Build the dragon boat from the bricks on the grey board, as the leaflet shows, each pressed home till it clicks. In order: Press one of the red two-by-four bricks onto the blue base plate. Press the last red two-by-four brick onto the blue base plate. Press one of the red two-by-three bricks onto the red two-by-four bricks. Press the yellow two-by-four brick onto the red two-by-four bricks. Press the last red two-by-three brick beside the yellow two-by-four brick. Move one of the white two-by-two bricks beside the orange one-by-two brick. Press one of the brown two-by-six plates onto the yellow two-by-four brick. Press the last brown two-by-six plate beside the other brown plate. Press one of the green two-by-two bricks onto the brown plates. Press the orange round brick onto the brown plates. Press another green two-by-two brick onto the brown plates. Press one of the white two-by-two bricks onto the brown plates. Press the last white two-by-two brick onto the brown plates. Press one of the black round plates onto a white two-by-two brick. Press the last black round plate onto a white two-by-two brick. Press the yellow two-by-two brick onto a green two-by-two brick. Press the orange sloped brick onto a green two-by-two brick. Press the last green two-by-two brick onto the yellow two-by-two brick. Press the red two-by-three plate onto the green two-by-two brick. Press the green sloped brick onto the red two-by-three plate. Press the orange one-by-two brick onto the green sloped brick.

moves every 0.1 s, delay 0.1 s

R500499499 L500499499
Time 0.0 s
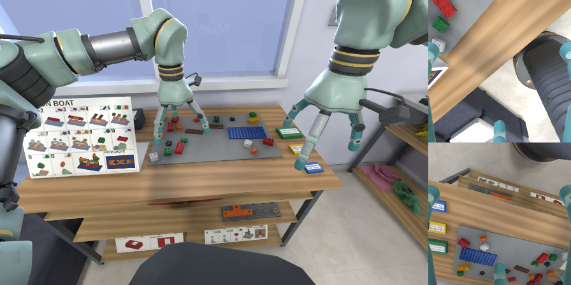C540 R551560316500600500401500515142t500418647i571541647m429541647e609524283 L472575352500600500599500485142t500582647i571459647m429459647e413526315 E509540

B502500497
B507500488
B514501475
R501500501 B521501462
B527501451
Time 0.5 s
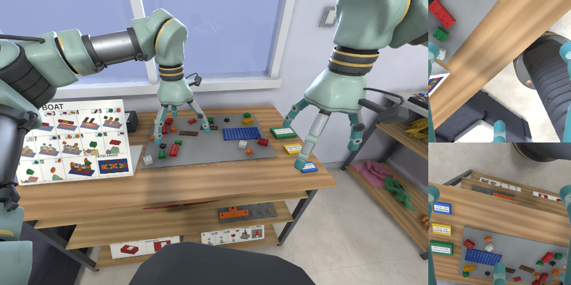C540 R551560317500600500401500515142t500418647i571541647m429541647e609524285 L472575353500600500599500485142t500582647i571459647m429459647e413526316 E509540

B533501442
B537501433
B541501426
B543501422
B545500420
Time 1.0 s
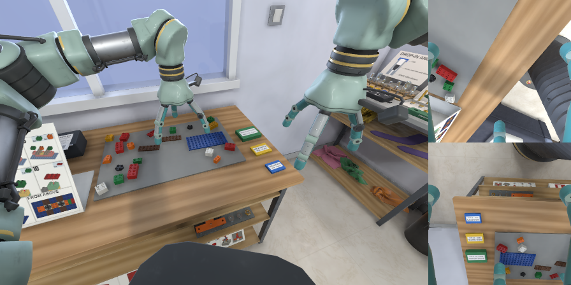C540 R551560317500600500401500515142t500418647i571541647m429541647e607524285 L472576353500600500599500485142t500582647i571459647m429459647e410526311 E509540

B545500419
L501498498 B544500421
B542501425
B538501431
B534501439
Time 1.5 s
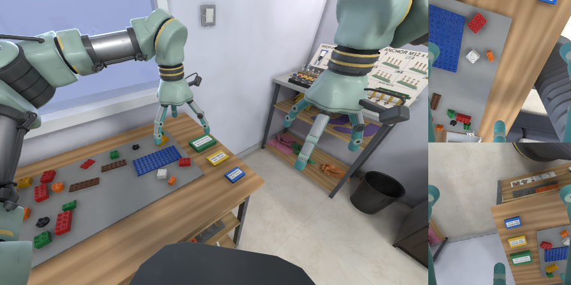C540 R551560316500600500401500515142t500418647i571541647m429541647e609524283 L472576352500600500599500485142t500582647i571459647m429459647e413526314 E509540

B528501449
B522501460
B516501471
B509500484
hold
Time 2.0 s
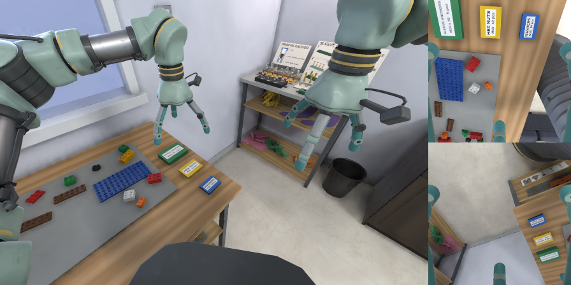C540 R551560316500600500401500515142t500418647i571541647m429541647e608524283 L472575352500600500599500485142t500582647i571459647m429459647e411525313 E509540

hold
hold
hold
hold
hold
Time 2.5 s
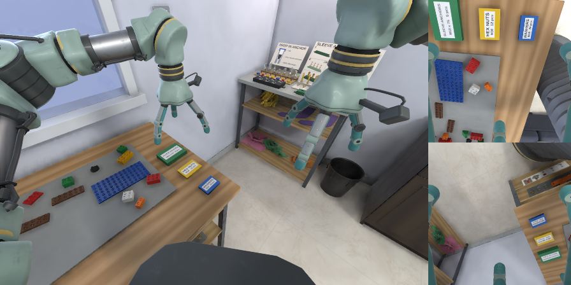C540 R551560317500600500401500515142t500418647i571541647m429541647e609524284 L472575352500600500599500485142t500582647i571459647m429459647e413526315 E509540

hold
hold
E502500
E517502
E546506
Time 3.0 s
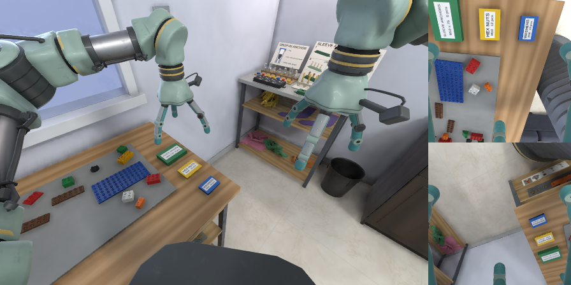C540 R552560316500600500401500516142t500418647i571541647m429541647e609524282 L474575353500600500599500484142t500582647i571459647m429459647e414526316 E509540

E581510
E612514
E631516
E634517
E621515
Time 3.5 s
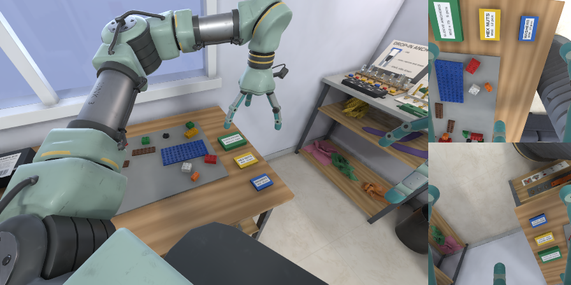C543 R588559282500600500419500559142t500418647i571541647m429541647e624522226 L535574350500600500581500441142t500582647i571459647m429459647e465524345 E536543

E593512
E557507
hold
hold
hold
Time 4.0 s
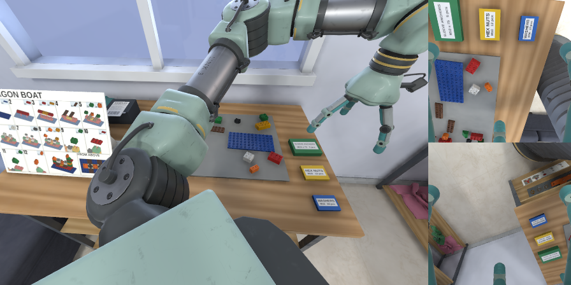C546 R603558243500600500448500586142t500418647i571541647m429541647e615521178 L581573327500600500552500414142t500582647i571459647m429459647e514523349 E559546

hold
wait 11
L490501501t500495500i495503500m505503500
L479503504500498500500t500488500i489506500m511506500
L463506508500496500500t500488500i490506500m510506500
L451508510500493500500t500490500i491505500m509505500
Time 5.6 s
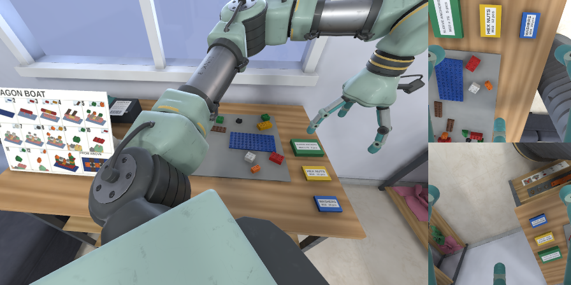C546 R603558243500600500449500586142t500418647i571541647m429541647e614521177 L576574328500600500553500415126t500572647i562464647m438464647e510524352 E559546

L442510512500491500500t500494500i490506500m509506500
L437511513500489500500t500495500i490506500m510506500
L435512514500488500500t500495500i491506500m510505500
L435513513500488500500t500494500i490506500m510505500
L435513513500488501500t500493500i490506500m510506500
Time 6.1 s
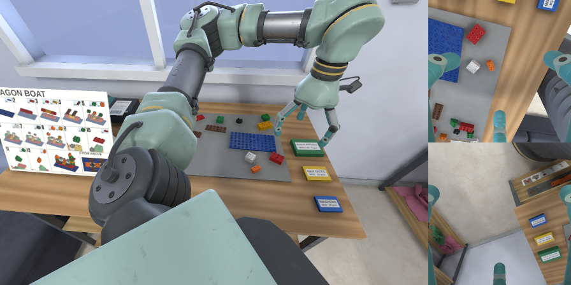C546 R604557243500600500449500586142t500418647i571541647m429541647e615521177 L553579333501600500564500423102t500563647i550472647m450471647e491529359 E559546

L435514513500488501500t500492500i490505500m510506500
L434514513500488501500t500491500i490506496m510506496
L435515513500488501500t500491500i490506492m510506492
L435515513500488500500t500491500i490506489m511506488
L436515513500489500500t500491498i490506489m510506489
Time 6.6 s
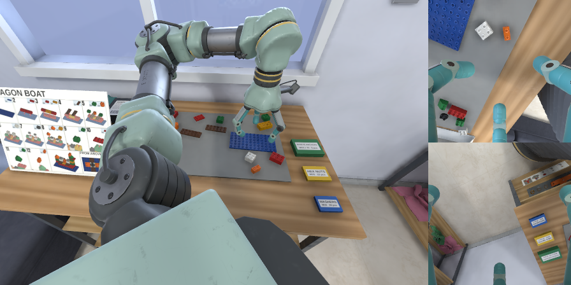C546 R604557243500600500449500586142t500418647i571541647m429541647e615521177 L522586339500600500578500437066t500549647i532482640m468481640e457539362 E559546

L435516512500489500500t500488492i491505493m509505493
L436516512500489501500t500488489i497501496m503502497
L436517512500488501500t500488488i497501499m503502499
L437517512500488501500t500489493i497501500m503502500
L436518513500488501500t500492496
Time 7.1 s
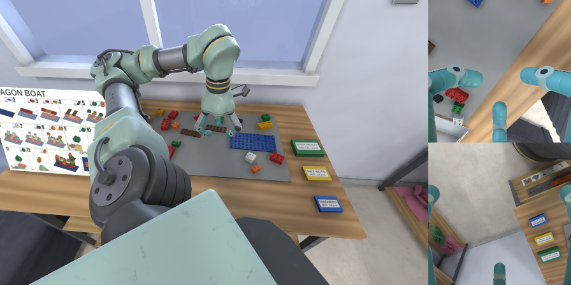C546 R604557243500600500449500586142t500418647i571541647m429541647e615521177 L495594345501600500587499451041t500531634i524486633m476486633e427554352 E559546

L436518513500488501500t500499502i495503497m506503497
L436519513500488501500t500506502i499501500m501500500
L437519512501488500500t500501499
L438519512501489501500t500495497i501500501m499499501
L440518512501489501500t500494498i501500500m498499500
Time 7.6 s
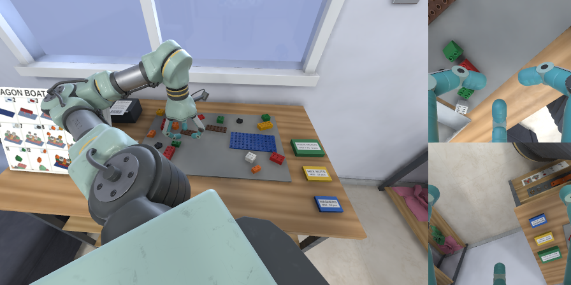C546 R604557243500600500449500586142t500418647i571541647m429541647e615521177 L471601351501600500594499466037t500531634i522487632m479487632e408563335 E559546

L446517511500490501500m499500500
L454516509500492500500
L466514506500495500500
L478512503501497500500e492507483
L488508501
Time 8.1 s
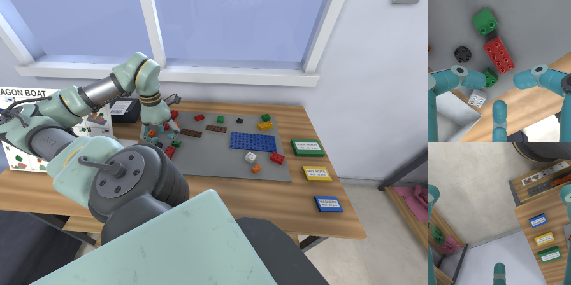C546 R604557243500600500449500586142t500418647i571541647m429541647e616521177 L450610355501600499598499478035t500526633i522487632m478487632e394566315 E559546

hold
hold
L500498499
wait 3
L500498498
L500497498
hold
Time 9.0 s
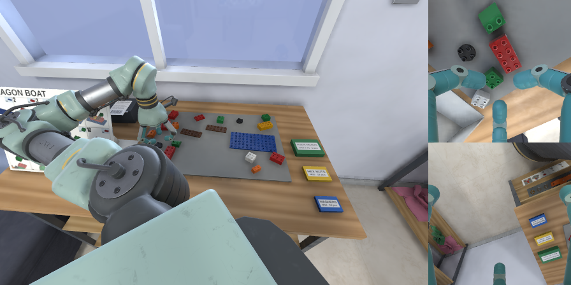C546 R604558243500600500449500586142t500418647i571541647m429541647e616521177 L449611356501600500598500478035t500526633i522487632m478487632e394567314 E559546

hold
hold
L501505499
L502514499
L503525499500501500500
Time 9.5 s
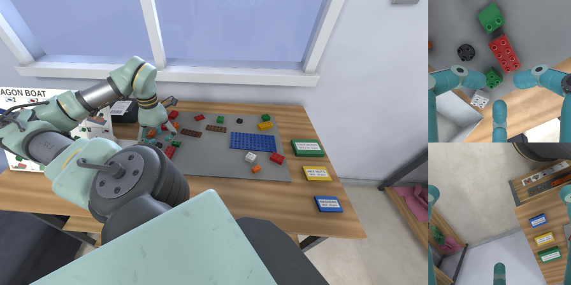C546 R604558243500600500449500586142t500418647i571541647m429541647e616521177 L449612356500600500598500478035t500526633i522487632m478487632e394567314 E559546

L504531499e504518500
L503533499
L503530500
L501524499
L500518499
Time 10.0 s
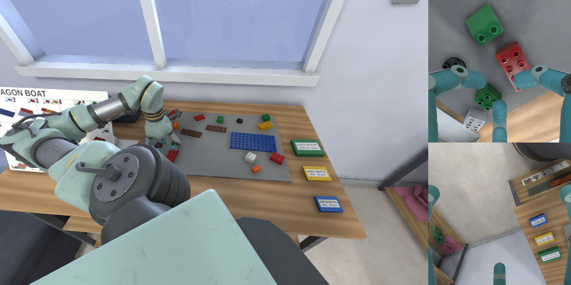C546 R604558243500600500449500586142t500418647i571541647m429541647e616521177 L451626356500600500597500477035t500526633i522487632m478487632e395574313 E559546

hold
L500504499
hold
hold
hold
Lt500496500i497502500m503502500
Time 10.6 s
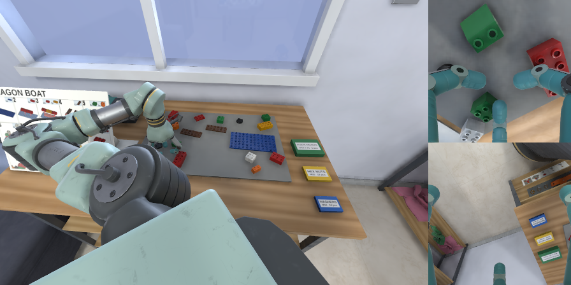C546 R604558243500600500449500586142t500418647i571541647m429541647e616521177 L451629356500600500597500477035t500526633i522487632m478487632e395575313 E559546

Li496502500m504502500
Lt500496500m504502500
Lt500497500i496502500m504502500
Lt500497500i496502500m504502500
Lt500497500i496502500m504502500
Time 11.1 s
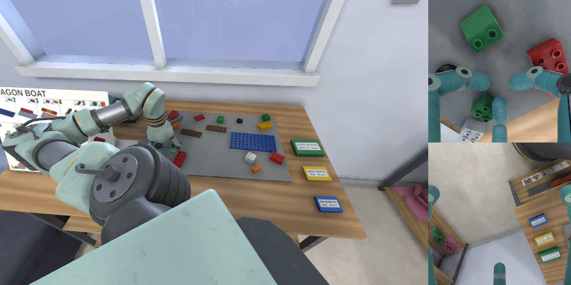C546 R604558243500600500449500586142t500418647i571541647m429541647e616521177 L451629356501600500597500477023t500520633i517490632m483490632e395575313 E559546

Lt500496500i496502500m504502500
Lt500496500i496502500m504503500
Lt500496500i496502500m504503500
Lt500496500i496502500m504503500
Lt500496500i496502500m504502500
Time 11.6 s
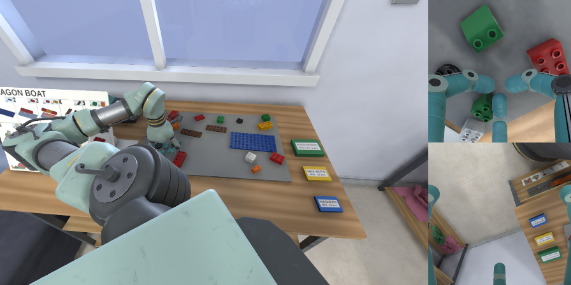C546 R604558243500600500449500586142t500418647i571541647m429541647e616521177 L451629356500600500597500477012t500515633i512493632m488493633e395575313 E559546

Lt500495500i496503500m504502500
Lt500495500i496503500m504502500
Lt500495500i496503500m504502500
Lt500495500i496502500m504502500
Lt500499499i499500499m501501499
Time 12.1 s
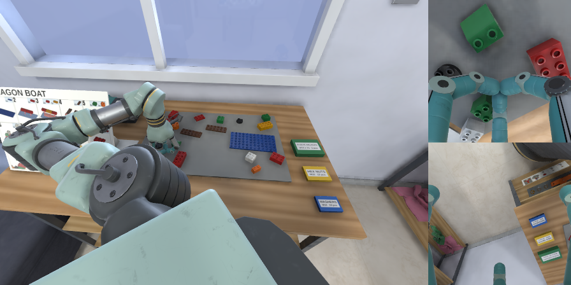C546 R604558243500600500449500586142t500418647i571541647m429541647e616521177 L451629356500600500597500477000t500508634i507496634m493496634e395575313 E559546

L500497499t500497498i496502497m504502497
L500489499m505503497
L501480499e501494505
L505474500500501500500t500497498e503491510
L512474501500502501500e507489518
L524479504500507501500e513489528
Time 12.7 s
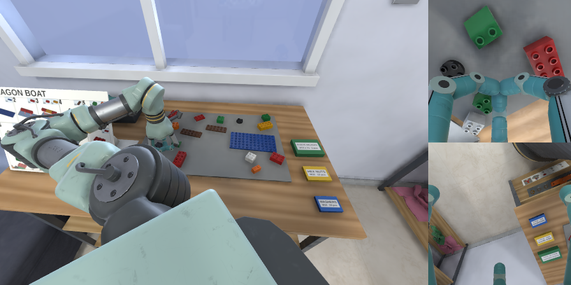C546 R604558243500600500449500586142t500418647i571541647m429541647e616521177 L451624356501600500597499477000t500508633i507496633m494496633e395573314 E559546

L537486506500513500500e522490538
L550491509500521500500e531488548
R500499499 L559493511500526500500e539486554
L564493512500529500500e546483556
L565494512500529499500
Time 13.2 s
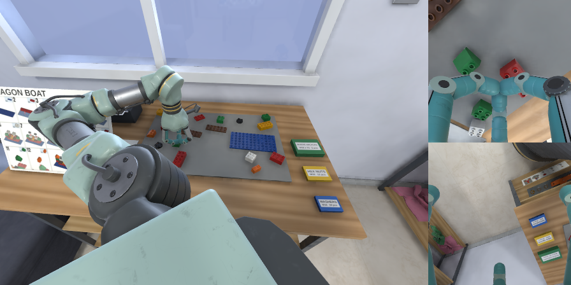C546 R604557243500600500449500586142t500418647i571541647m429541647e616521177 L467618359500600500590500457000t500508633i507496633m494496633e404568330 E559546

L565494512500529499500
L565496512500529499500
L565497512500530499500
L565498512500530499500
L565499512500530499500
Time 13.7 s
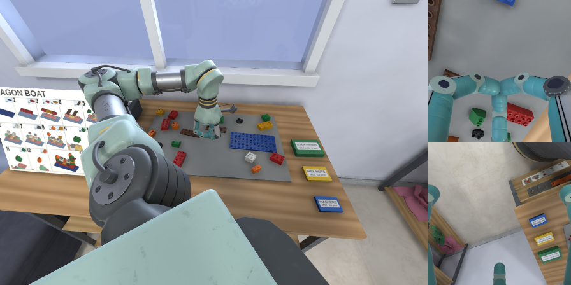C546 R604558243500600500449500586142t500418647i571541647m429541647e615521177 L498617366500600500560500420000t500508633i507496633m494496633e432555354 E559546

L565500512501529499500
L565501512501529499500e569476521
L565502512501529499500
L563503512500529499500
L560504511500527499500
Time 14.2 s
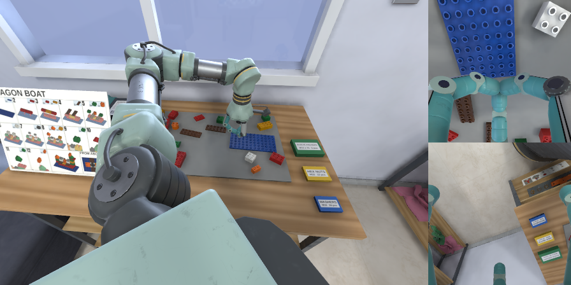C546 R604558243500600500449500586142t500418647i571541647m429541647e615521177 L523617371500600500525500403000t500508633i507496633m494496633e454546362 E559546

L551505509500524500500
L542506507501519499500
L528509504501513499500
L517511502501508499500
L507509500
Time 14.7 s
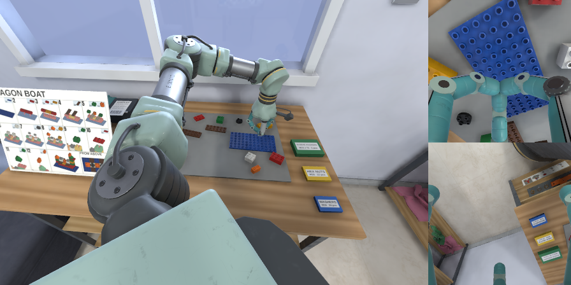C546 R604558243500600500449500586142t500418647i571541647m429541647e615521177 L545621375500600500490500400000t500508633i507496633m494496633e478544364 E559546

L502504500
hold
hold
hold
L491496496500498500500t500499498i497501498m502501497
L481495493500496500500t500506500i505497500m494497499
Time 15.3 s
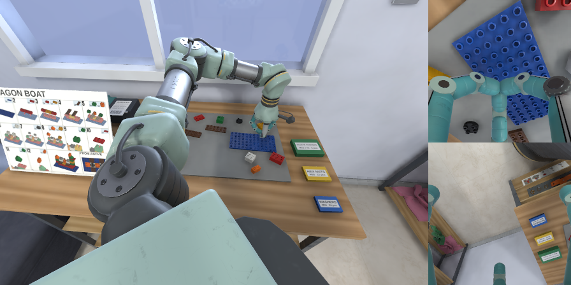C546 R604558243500600500449500586142t500418647i571541647m429541647e615521177 L546623376500600500488500401000t500508633i507496633m494496633e479545364 E559546

L467492489500489500500t500515500i512493500m487493500
L457490486500481500500t500516501i515491500m485491500
L448488483500474500500t500513501
L443488481500470500500t500506500
L440489480500468500500t500502499
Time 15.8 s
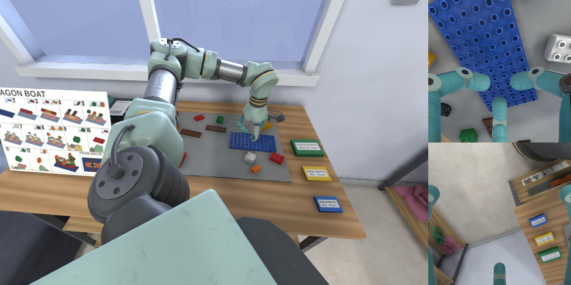C546 R604558243500600500449500586142t500418647i571541647m429541647e615521177 L530620371500600500512500401032t500525634i521488632m480488633e459546363 E559546

L439490480500468500500
L439491480499468501500
L439492480499468501500
L439493480500467501500
L439495480500467501500e444529468
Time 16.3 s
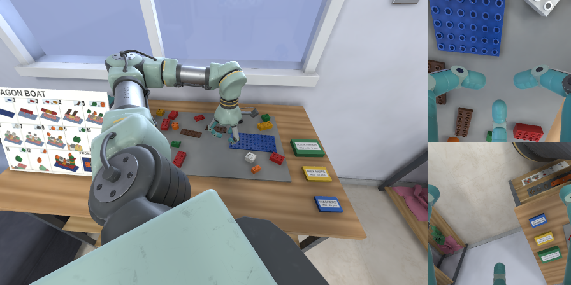C546 R604558243500600500449500586142t500418647i571541647m429541647e615521177 L507617363500600500552500415035t500526632i522487632m478487633e437552356 E559546

L439496480500467501500e446532464
L439497479500468500500
L440498480500469500500
L442499481500470501500
L449500483499473501500e463517457
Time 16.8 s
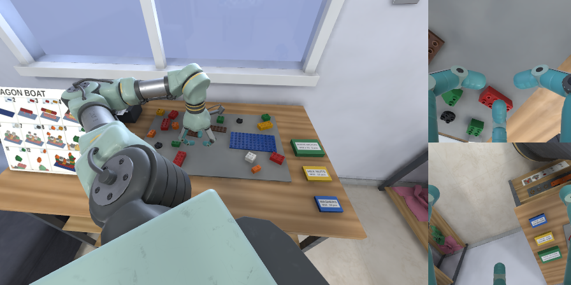C546 R604557243500600500449500586142t500418647i571541647m429541647e615521177 L479616355501600500588499453035t500526632i522487632m478487633e409567335 E559546

L457501485500478501500e472515462
L469504489500486501500
L479506492500492501500
L488505496
hold
